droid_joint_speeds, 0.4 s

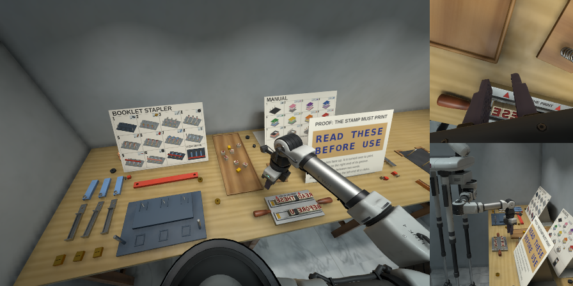R joints 88 88 -92 120 -92 89 -12, 610 -195 864, 0 0 -100, 70 -71 0, 28. Torso joints 624. Base. Camera 252 7 1421, 72 6 -69, 8 -100 0

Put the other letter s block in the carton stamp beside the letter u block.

[-0.52, -0.03, 0.01, -0.34, -0.02, 0.02, 1.75, 0.75, 0.005, 0.000, 0.000, 0.000]
